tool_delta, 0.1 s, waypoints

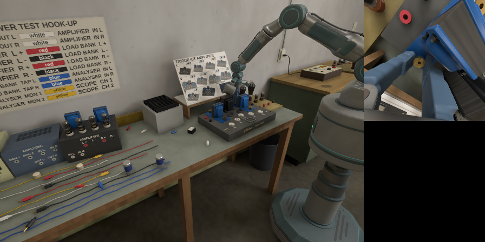R 340 536 1193, -3 100 -5, -48 -6 -88, 23. Base. Camera 589, -3 49 87, 100 7 0

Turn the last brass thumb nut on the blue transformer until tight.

R495498499499495567489 B500499500
